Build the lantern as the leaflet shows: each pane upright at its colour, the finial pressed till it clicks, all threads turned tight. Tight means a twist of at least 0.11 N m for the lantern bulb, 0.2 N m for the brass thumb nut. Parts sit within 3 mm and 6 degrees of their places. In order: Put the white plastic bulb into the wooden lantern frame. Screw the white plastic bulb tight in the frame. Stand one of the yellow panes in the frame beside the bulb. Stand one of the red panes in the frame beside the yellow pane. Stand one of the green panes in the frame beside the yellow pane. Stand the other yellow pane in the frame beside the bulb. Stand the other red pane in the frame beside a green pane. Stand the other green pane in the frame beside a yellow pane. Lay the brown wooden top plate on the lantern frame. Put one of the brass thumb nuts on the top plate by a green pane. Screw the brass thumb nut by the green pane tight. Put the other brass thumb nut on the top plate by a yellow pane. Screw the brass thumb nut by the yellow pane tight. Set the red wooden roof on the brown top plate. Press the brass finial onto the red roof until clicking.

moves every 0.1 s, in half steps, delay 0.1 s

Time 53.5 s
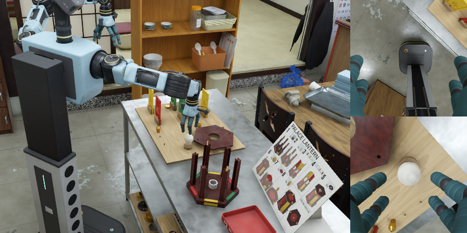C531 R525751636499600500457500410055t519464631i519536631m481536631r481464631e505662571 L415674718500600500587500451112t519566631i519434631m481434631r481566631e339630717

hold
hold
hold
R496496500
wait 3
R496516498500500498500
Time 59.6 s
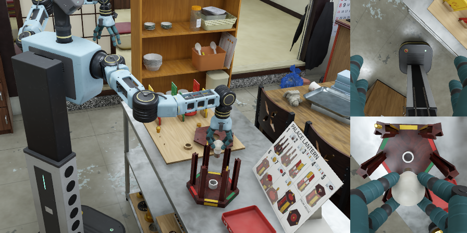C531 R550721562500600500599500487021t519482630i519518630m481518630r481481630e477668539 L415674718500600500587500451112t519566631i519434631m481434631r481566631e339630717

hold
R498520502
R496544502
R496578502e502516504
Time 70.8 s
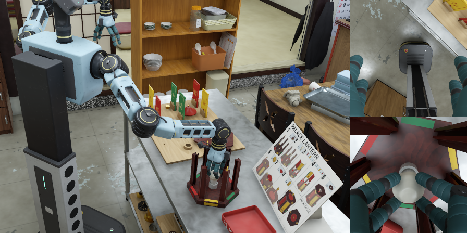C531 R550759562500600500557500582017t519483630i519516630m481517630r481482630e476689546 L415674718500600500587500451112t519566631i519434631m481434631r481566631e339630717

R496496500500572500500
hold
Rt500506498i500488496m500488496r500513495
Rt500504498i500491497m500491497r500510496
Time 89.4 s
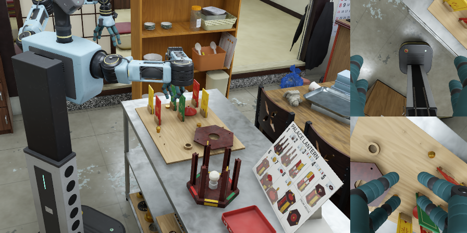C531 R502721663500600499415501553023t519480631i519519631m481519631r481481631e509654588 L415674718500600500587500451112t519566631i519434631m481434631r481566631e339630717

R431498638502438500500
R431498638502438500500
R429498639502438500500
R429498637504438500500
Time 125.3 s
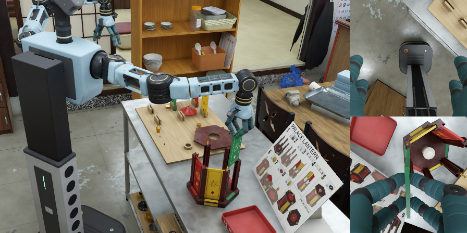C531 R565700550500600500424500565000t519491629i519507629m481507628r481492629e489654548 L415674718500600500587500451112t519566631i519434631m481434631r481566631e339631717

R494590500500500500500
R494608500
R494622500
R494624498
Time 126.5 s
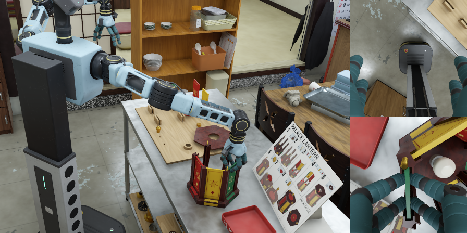C531 R565741549500600500424500565000t519491629i519507628m481507628r481492629e492662550 L415674718500600500587500451112t519566631i519434631m481434631r481566631e339631717

Rt500506497i500487493m500487493r500514492
Rt500502499i500496498m500495498r500505498
R498496500t500499500i500501500m500501500r500499500
R498482500t500499500i500502500m500502500r500499500
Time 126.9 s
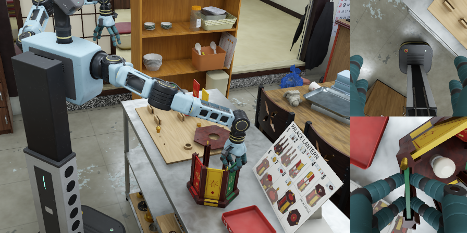C531 R565741549500600500424500565001t519490629i519507629m481508629r481491629e492662550 L415674718500600500587500451112t519566631i519434631m481434631r481566631e340631717

R496464500m500501500
R496434500
R496412500
R496412498i500501500r500499500
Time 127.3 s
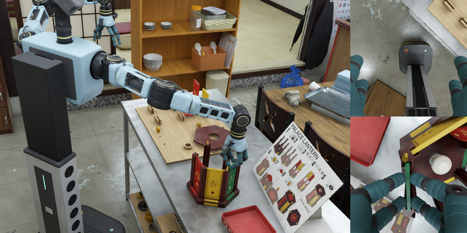C531 R565734550500600500424500565004t519489629i519509629m481510629r481490629e490661549 L416674718500600500587500451112t519566631i519434631m481434631r481566631e339631717

R496428498t500498501i500503501m500503501r500497501
R496454498t500497502i500505502m500504502r500496502
Rt500497502i500505502m500505502
Rt500497501r500497501
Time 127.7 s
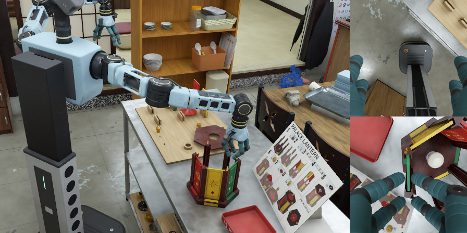C531 R565723549500600500424500565009t519487630i519512630m481512630r481487630e489658547 L415674718500600500587500451112t519566631i519434631m481434631r481566631e340631717

hold
hold
R496498500
Ri500501500 B503501502
B512504508
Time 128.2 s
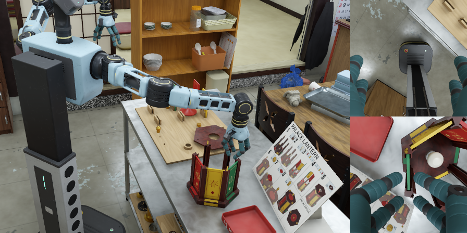C531 R565723549500600500424500565013t519485631i519514631m481514631r481485631e489658547 L415674718500600500587500451112t519566631i519434631m481434631r481566631e339631717

Rm500501500 B525509517
B537514525
B545517530
B548518533
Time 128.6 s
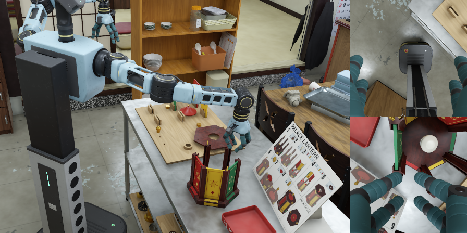C531 R569723566500600501421499561014t519485631i519515631m481515631r481485631e493658562 L412673728500600501589500455112t519566631i519434631m481434631r481566631e336631726

B548518532
B543517529
B535514524
B524509517
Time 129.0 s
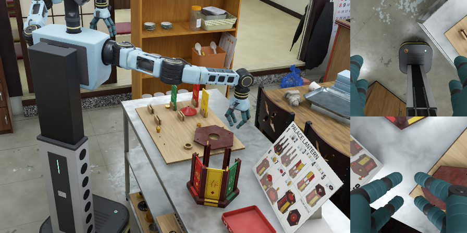C531 R575723609500600500416500554014t519485631i519515631m481515631r481485631e500658595 L403674755500600499593500464112t519566631i519434631m481434631r481566631e328631743

B511504508
hold
hold
hold
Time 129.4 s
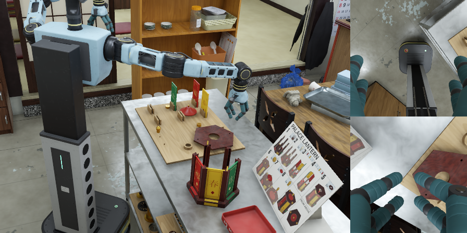C531 R576722622500600500414500551014t519485631i519515631m481515631r481485631e501658606 L399674762500600500594500467112t519566631i519434631m481434631r481566631e325631748

hold
hold
hold
hold
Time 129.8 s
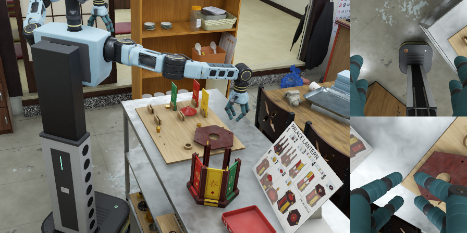C531 R576723621500600500414500551014t519485631i519515631m481515631r481485631e501658606 L400674761500600500594500467112t519566631i519434631m481434631r481566631e325631747

hold
hold
hold
hold
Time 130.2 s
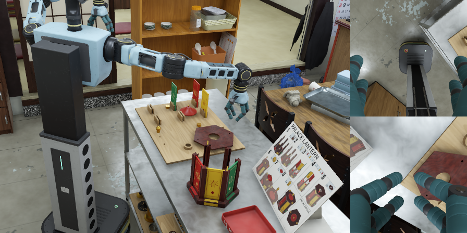C531 R576723621500600500414500551014t519485631i519515631m481515631r481485631e501658606 L400674761500600500594500467112t519566631i519434631m481434631r481566631e325631747

R493486515500496500500
R487478532500492500500t500496500i500504500m500504500r500496500
R478478567500482500500
R468486604500472500500
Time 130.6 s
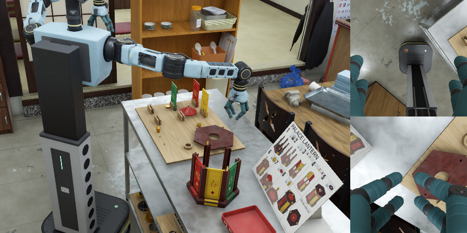C531 R576721623500600500413500549015t519484631i519516631m481516631r481485631e501657605 L400674762500600500594500467112t519566631i519434631m481434631r481566631e325631748

R462494631500464500500
R459498645500462500500
R458498648502460500500e525508536
R456498648502460500500e528512543
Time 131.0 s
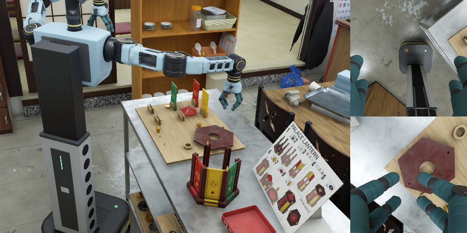C531 R570720642500600499406500533022t519481631i519519631m481519631r481481631e503656608 L400674761500600500594500467112t519566631i519434631m481434631r481566631e325631748

R456498648502460500500e531514554
R456498648502460500500
R456498648502460500500
R456498648500460500500
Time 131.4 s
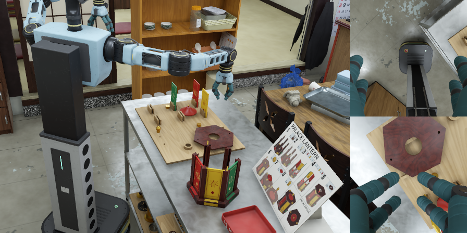C531 R564720668500600500401500510022t519481631i519519631m481519631r481481631e508658616 L400674761500600500594500467112t519566631i519434631m481434631r481566631e325631747

R456498648500460500500
R454498648502460500500
R456502648502460500500
R457510644502462500500
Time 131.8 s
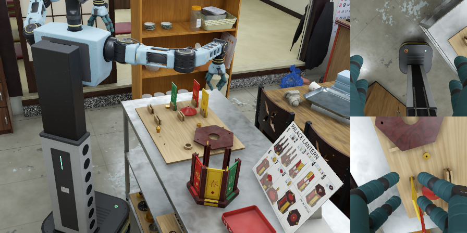C531 R557720693500600499401500487022t519481631i519519631m481519631r481481631e513660630 L400674762500600500594500467112t519566631i519434631m481434631r481566631e325631747

R461534623502468498500
R469560596502474498500
R479572559e500514559
R488568528e498512536
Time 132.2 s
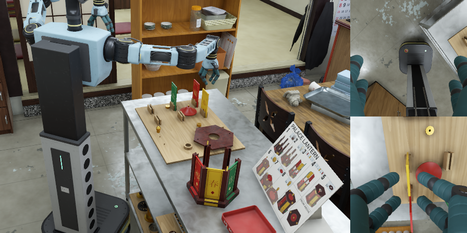C531 R551725714500600499405500468022t519481631i519519631m481519631r481481631e515664647 L400674762500600500594500467112t519566631i519434631m481434631r481566631e325631747

R494544507500496498500e498508518
R496522499
hold
hold
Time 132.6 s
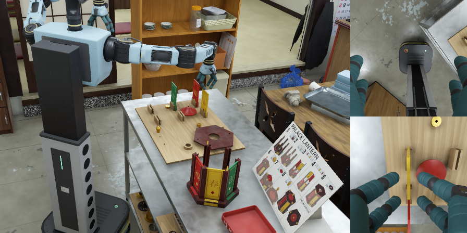C531 R550734718500600499407500464022t519481631i519519631m481519631r481481631e515665651 L400674761500600500594500467112t519566631i519434631m481434631r481566631e325631747

hold
R498516498t500501500i500499500m500499500
R498534498502502500500t500504499i500494498m500494498r500507498
R499548496t500503500i500497500m500497500r500503500
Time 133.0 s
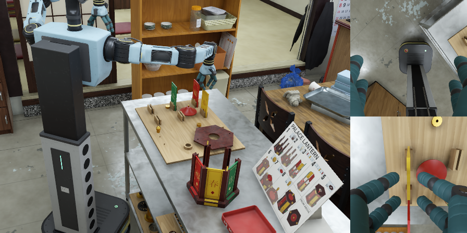C531 R550735718500600500407500464022t519481631i519519631m481519631r481481631e515665651 L400674762500600500594500467112t519566631i519434631m481434631r481566631e325631747

R497548495t500505499i500492498m500492498r500509498
R497534497t500500501i500500501m500500501r500499501
R497518497t500505499i500493498m500493498r500507498
Rt500499500i500503501m500503501r500497501
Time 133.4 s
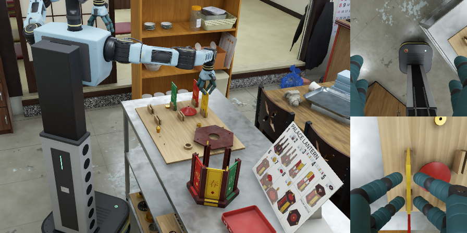C531 R550742718500600500407500464012t519485630i519513630m481513630r481487630e514668652 L400674761500600500594500467112t519566631i519434631m481434631r481566631e325631747

Rt500504500i500498501m500498501r500503501
Rt500503501i500499502m500499502
Ri500497501m500497501r500503501
Rt500504500i500496500m500496500r500504500
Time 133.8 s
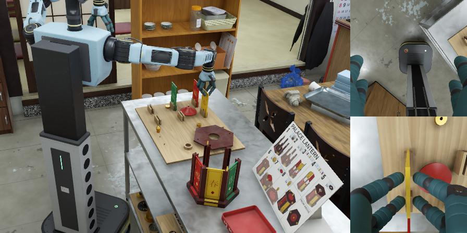C531 R550743718500600500407500465009t519488631i519513631m481513631r481488631e514668652 L400674761500600500594500467112t519566631i519434631m481434631r481566631e325631747

Rt500505500i500495500m500495500r500505500
Rt500505500i500495500m500495500r500505500
Rt500502499i500496498m500496498r500504498
Rt500507495i500487493m500487493r500513493
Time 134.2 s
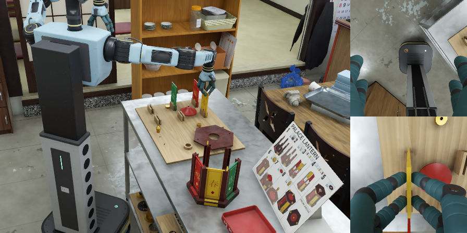C531 R550743718500600500406500465002t519492632i519510632m481510632r481491632e514668652 L400674761500600500594500467112t519566631i519434631m481434631r481566631e325631747

R498498500t500513492i500478487m500479487r500521487
Rt500515492i500477487m500477487r500523487
Rt500514493
Ri500479488r500521488
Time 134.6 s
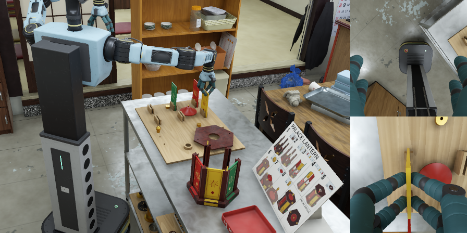C531 R550743718500600500406500465000t519492630i519508630m481508630r481493630e514668653 L400674761500600500594500467112t519566631i519434631m481434631r481566631e325631747

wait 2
R496476499
R497452497
R497412497
R497380493500498500500
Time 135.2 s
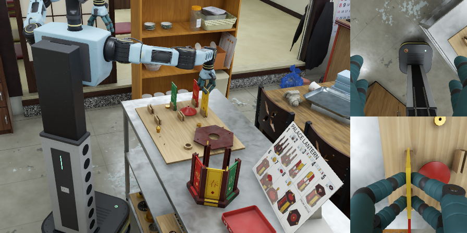C531 R550739718500600500406500465000t519492630i519508630m481508630r481493630e515667652 L400674762500600500594500467112t519566631i519434631m481434631r481566631e325631747

R497358485500496500500
R498352473500494500500
R498354453498490500500
R498362434498486502500
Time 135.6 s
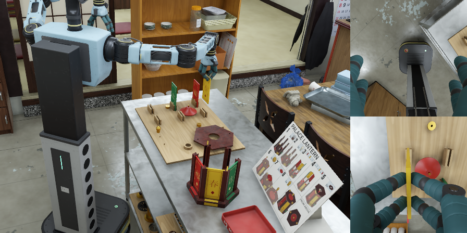C531 R550716716500600501407501462000t519492630i519508630m481508630r481493630e515662647 L400674761500600500594500467112t519566631i519434631m481434631r481566631e325631747

R498376412498480502500
R499392391498476502500
R501416373500472500500
R500436359500470500500
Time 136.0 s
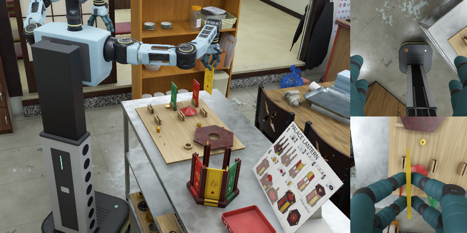C531 R550697701500600500412500452000t519492630i519508630m481508630r481493630e514658637 L400674761500600500594500467112t519566631i519434631m481434631r481566631e325631747

R499458351498468502500
R500474347498466502500e463508398
R499488344498466502500
R499496344498466502500e442496400 Le500500500
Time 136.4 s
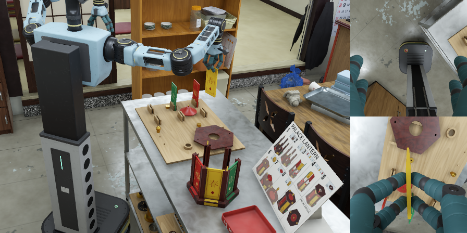C531 R551690677500600501422501437000t519492630i519508630m481508630r481493630e509658619 L400674761500600500594500467112t519566631i519434631m481434631r481566631e325631747

R499500342498466502500e430472399
R499498342498466500500e424446408
R499496342498466500500e419436419
R499492344498466500500
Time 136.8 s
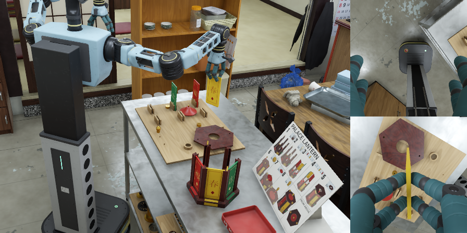C531 R551690651500600500436500423000t519492630i519508630m481508630r481493630e498655602 L400674761500600500594500467112t519566631i519434631m481434631r481566631e325631747

R501492345498466500500
R501496345500466500500
R501498345500466500500
R501498345500466500500e453504470
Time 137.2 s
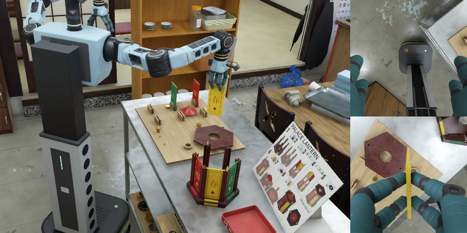C531 R552690625500600500452500412000t519492630i519508630m481508630r481493630e486649592 L400674761500600500594500467112t519566631i519434631m481434631r481566631e325631748

R501498345498466500500e462504478
R499498344498466500500e471504484
R498500346498466500500e478500489
R498502356498468500500e491502494
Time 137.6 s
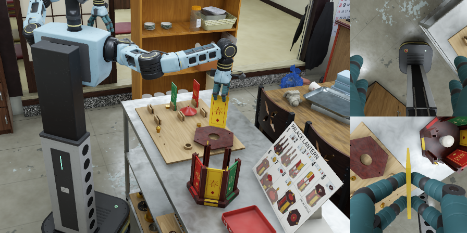C531 R553690599499600501470501405000t519492630i519508630m481508630r481493630e479649587 L400674761500600500594500467112t519566631i519434631m481434631r481566631e325631747

R499514389498476500500
R499526428498484500500
R499526465
hold
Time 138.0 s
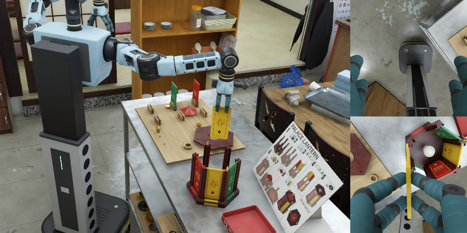C531 R553692582499600501483501401000t519492630i519508630m481508630r481493630e478650586 L400674761500600500594500467112t519566631i519434631m481434631r481566631e325631748

hold
R498498500498500498500
Rt500513494r500522487
hold
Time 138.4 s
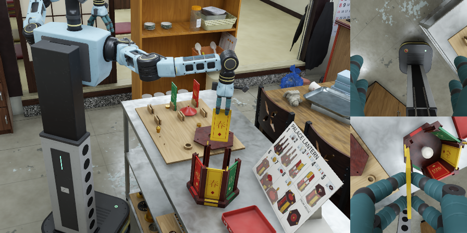C531 R553694581500600500484500401000t519492630i519508630m481508630r481493630e478651586 L400674761500600500594500467112t519566631i519434631m481434631r481566631e325631748

hold
R498514502500502502500
R498532502
R500544502500502502500
R498552502
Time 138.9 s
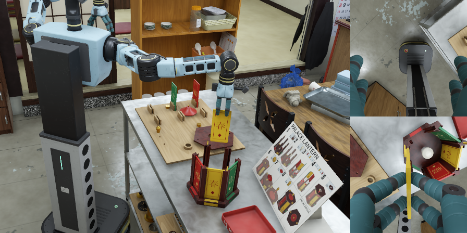C531 R553696581499600500483499401000t519492630i519508630m481508630r481493630e478652586 L400674761500600500594500467112t519566631i519434631m481434631r481566631e325631748

R498558500
R496570499
R496590499e501542496
R496608499
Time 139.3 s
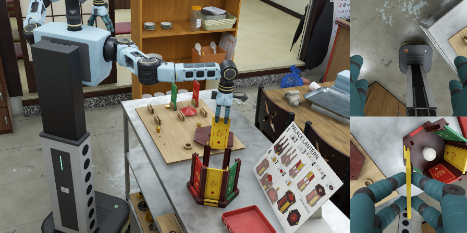C531 R553706581499600499483499401000t519492630i519508630m481508630r481493630e477655586 L400674761500600500594500467112t519566631i519434631m481434631r481566631e325631748

R498622500
R498624500
R498614500
R496594499e507542508
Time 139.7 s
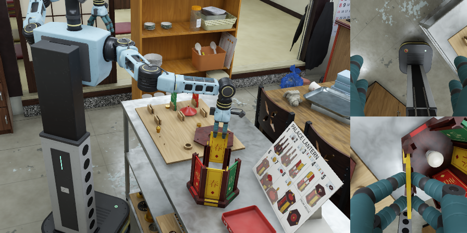C531 R553725581499600500483499402000t519492630i519508630m481508630r481493630e478663586 L400674761500600500594500467112t519566631i519434631m481434631r481566631e325631748

R496570499
R496548499
R498526500
hold
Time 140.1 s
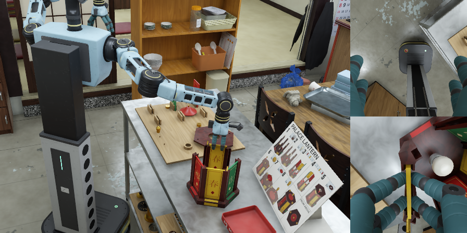C531 R553739581499600500483499402000t519492630i519508630m481508630r481493630e479669587 L400674761500600500594500467112t519566631i519434631m481434631r481566631e325631748

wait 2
Rt500510496i500483491m500483491r500517491
Rt500503499i500494498m500494498r500506498
Rt500499500i500501500m500501500r500499500
Rt500497500i500503500m500503500r500497500
Rt500496500i500504500m500504500r500496500
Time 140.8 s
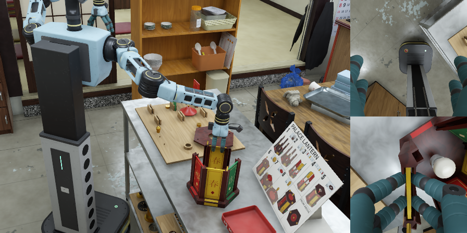C531 R553741581499600499483499401002t519491631i519509631m481510631r481491631e479669587 L400674761500600500594500467112t519566631i519434631m481434631r481566631e325631748

hold
Ri500503500r500496500
Rt500498500i500503500m500502500
R496494499t500498500m500502500r500497500
R496476499
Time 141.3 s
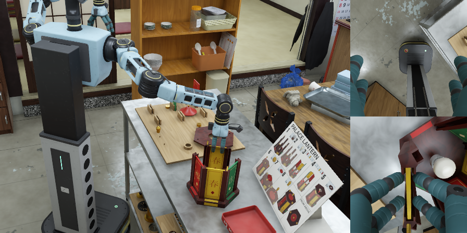C531 R553741581499600499483499401011t519487631i519514631m481513631r481487631e479669587 L400674761500600500594500467112t519566631i519434631m481434631r481566631e325631748

R496452499
R497414503
R497388516500504498500t500495500i500505500m500505500r500496500e490458490
R492402556500510498500e486470491
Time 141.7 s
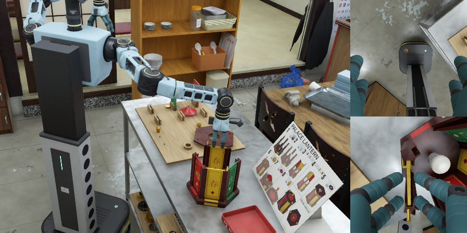C531 R553732581499600499483499402013t519486631i519515631m481515631r481485631e478666586 L400674761500600500594500467112t519566631i519434631m481434631r481566631e325631748

R487434599500518498500m500504500r500496500
R486468634502524500500
R484486650502528500500
R485496656502528500500e528500514
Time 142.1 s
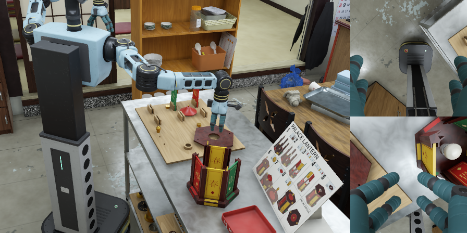C531 R552721598500600499473499404022t519481631i519519631m481519631r481481631e476662585 L400674761500600500594500467112t519566631i519434631m481434631r481566631e325631747

R482498660502528500500e537508520
R482500660502528500500
R482500660502528500500
R483500658502528500500e563500542
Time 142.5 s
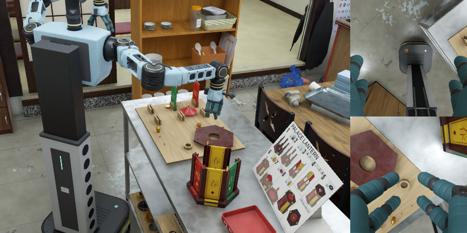C531 R550721624500600499458499409023t519481631i519519631m481519631r481481631e481662587 L400674761500600500594500467112t519566631i519434631m481434631r481566631e325630748

R483498658502528500500e565504549
R483498658502528500500e569504558
R483498658502530500500e573500569
R481498655502528500500e573500579
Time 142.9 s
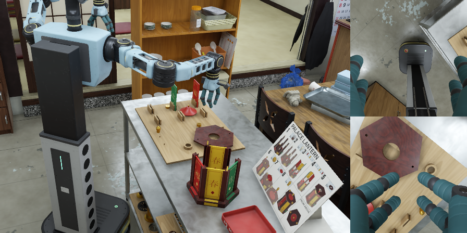C531 R547721650500600499443499418023t519481631i519519631m481519631r481481631e492662595 L400674761500600500594500467112t519566631i519434631m481434631r481566631e325631747

R481498655502528500500e571498587
R481498655502528500500e569498599
R481498655502528500500
R483498656502528498500
